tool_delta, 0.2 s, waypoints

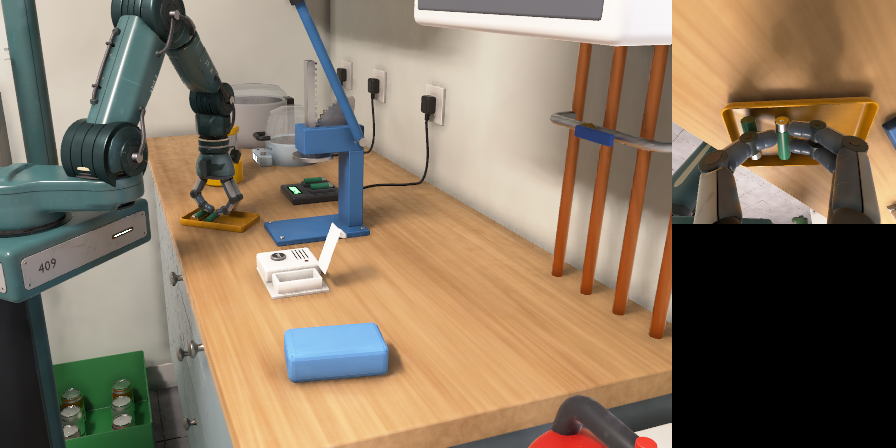R -238 420 1232, -2 100 -3, 94 1 -33, 9, tips 0 -13 109, 10 10 109, -10 10 109. Camera 1345, 0 34 94, 100 0 0

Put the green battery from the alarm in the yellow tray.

R500500500500500500508t500496500i500505500m500505500
